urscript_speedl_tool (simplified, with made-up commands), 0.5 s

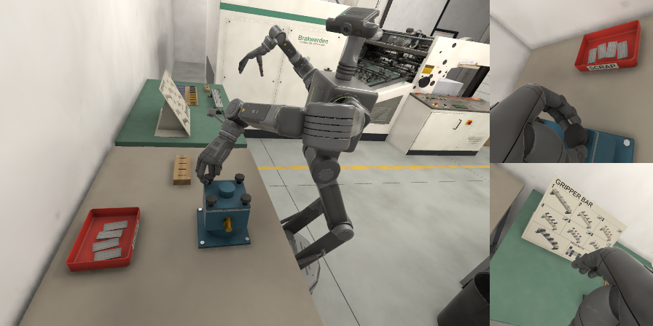R 72 276 1330, 0 100 0, -100 0 2, 96, tips 15 -12 123, 21 106 124, 4 106 125, -13 107 122, -28 104 102. L -56 458 608, 0 100 0, 61 0 79, 24, tips 15 -27 124, 24 -66 126, 6 -66 125, -10 -40 60, -21 -40 54. Base. Camera 641, 7 54 84, 99 -13 0

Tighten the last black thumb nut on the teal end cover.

right: speedl(in_tool([0.003, 0.000, -0.001, 0.00, 0.00, 0.00]), a=5)
right: rq_move(0)
right: set_thumb([0.000, 0.000, 0.000])
right: set_index([0.000, 0.000, 0.000])
right: set_middle([0.000, 0.000, 0.000])
right: set_ring([0.000, 0.000, 0.000])
right: set_little([0.000, 0.000, 0.000])
left: speedl(in_tool([-0.003, -0.002, 0.000, 0.01, 0.01, 1.85]), a=5)
left: rq_move(231)
left: set_thumb([0.000, -0.003, -0.002])
left: set_index([0.000, 0.000, 0.000])
left: set_middle([0.000, 0.000, 0.000])
left: set_ring([0.000, -0.002, -0.003])
left: set_little([-0.001, -0.002, -0.002])
set_base([0.000, 0.000, 0.000])
